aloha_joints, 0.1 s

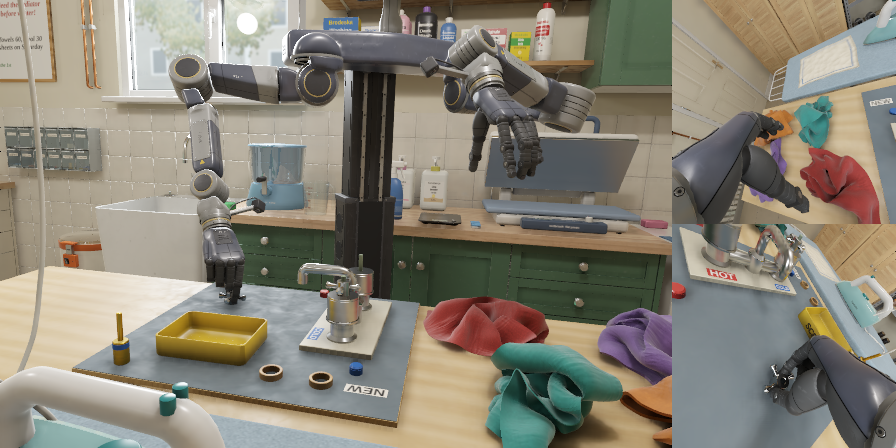R joints 101 87 -147 97 15 5 55, 294 -435 29, 0 0 -100, 98 20 0, 9, tips 16 29 124, 15 61 126, 7 45 63, -11 42 56, -22 41 51. L joints 10 82 -73 86 45 -94 67, 546 -17 310, 0 0 -100, -100 0 0, 96, tips 15 12 123, 21 -106 124, 4 -106 125, -13 -107 122, -28 -104 102. Torso joints 719. Base. Camera 1223 -492 352, -94 28 -18, 28 96 3
[0.175, 1.425, -1.270, 1.507, 0.782, -1.635, 1.173, 1.00, 0.015, 0.012, 0.123, 0.021, -0.106, 0.124, 0.004, -0.106, 0.125, -0.013, -0.107, 0.122, -0.028, -0.104, 0.102, 1.764, 1.524, -2.560, 1.684, 0.269, 0.080, 0.952, 0.09, 0.016, 0.029, 0.124, 0.015, 0.061, 0.126, 0.007, 0.045, 0.063, -0.011, 0.042, 0.056, -0.022, 0.041, 0.051, 0.719, 0.000, 0.000, 0.000]

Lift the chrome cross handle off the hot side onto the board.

[0.176, 1.425, -1.270, 1.508, 0.782, -1.636, 1.173, 1.00, 0.015, 0.012, 0.123, 0.021, -0.106, 0.124, 0.004, -0.106, 0.125, -0.013, -0.107, 0.122, -0.028, -0.104, 0.102, 1.764, 1.522, -2.559, 1.684, 0.268, 0.077, 0.950, 0.11, 0.016, 0.028, 0.124, 0.015, 0.063, 0.126, 0.007, 0.045, 0.063, -0.011, 0.043, 0.056, -0.021, 0.041, 0.051, 0.719, 0.000, 0.000, 0.000]
